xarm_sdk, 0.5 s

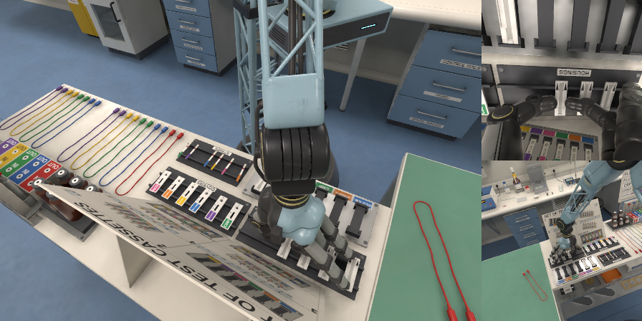R 626 -377 18, 5 4 -100, 79 60 6, 12, tips 0 -20 157, 30 114 166, 0 15 160, -30 119 161. Camera 818 -538 565, -62 22 -75, 40 92 -5
arm.set_servo_cartesian([625.5, -376.9, 17.5, 176.3, 0.2, 127.3])
arm.set_gripper_position(65)
arm.move_thumb(0.0, -19.8, 157.4)
arm.move_index(30.3, 114.2, 165.8)
arm.move_middle(0.0, 15.2, 159.7)
arm.move_ring(-30.3, 119.3, 161.5)

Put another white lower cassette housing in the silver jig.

arm.set_servo_cartesian([623.1, -374.6, 29.1, 176.3, 0.2, 127.3])
arm.set_gripper_position(53)
arm.move_thumb(0.0, -18.8, 156.9)
arm.move_index(30.3, 118.9, 161.5)
arm.move_middle(0.0, 13.1, 159.3)
arm.move_ring(-30.3, 119.8, 161.2)
